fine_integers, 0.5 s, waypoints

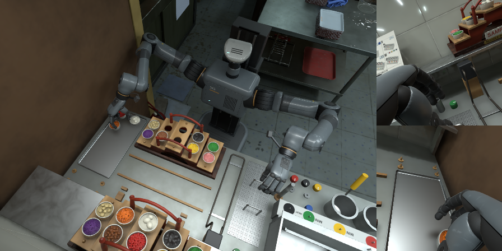R 551 -378 872, 5 17 -98, 88 -47 -3, 39, tips 16 8 124, 27 84 125, 6 44 74, -13 40 66. L 551 345 980, 44 -19 -88, -89 -21 -41, 36, tips 17 -20 124, 26 -73 125, 6 -73 125, -15 -73 121. Base. Camera 980 220 1869, -49 -25 -84, -49 87 3
55098,-37755,87219,-25863,-15525,-1987,3929,1626,804,12378,2692,8386,12496,560,4380,7445,-1312,4036,6632,55125,34542,97998,-22212,18775,-7152,3639,1674,-2003,12413,2590,-7302,12491,560,-7282,12480,-1491,-7302,12125,0,0,0

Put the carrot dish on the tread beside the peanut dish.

55550,-43762,83870,-25542,-16101,-1935,3970,1636,816,12379,2659,8333,12495,560,4387,7435,-1329,3995,6606,55126,34563,97991,-22215,18771,-7147,3628,1682,-2012,12414,2562,-7352,12488,560,-7288,12476,-1509,-7275,12143,-1,5,0
